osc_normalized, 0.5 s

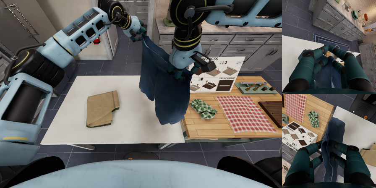R 390 -154 515, 14 -30 -95, -41 85 -33, 0, tips 18 -12 128, 19 5 127, -19 8 128, -19 -8 128. L 700 -2 527, 63 -48 -61, -2 -79 61, 0, tips 19 4 131, 19 -6 132, -19 -9 130, -19 4 131. Base. Head 0 54. Camera 127 -1 761, 58 0 -81, 0 -100 0

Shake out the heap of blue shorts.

[-0.028, 0.056, 0.300, 0.000, 0.000, 0.000, 1.00, 0.000, 0.000, 0.000, 0.000, 0.000, 0.000, 0.000, 0.000, 0.000, 0.000, 0.000, 0.000, -0.026, 0.052, 0.300, 0.000, 0.000, 0.000, 1.00, 0.000, 0.000, 0.000, 0.000, 0.000, 0.000, 0.000, 0.000, 0.000, 0.000, 0.000, 0.000, -0.001, 0.000, 0.000, 0.000, 0.000]
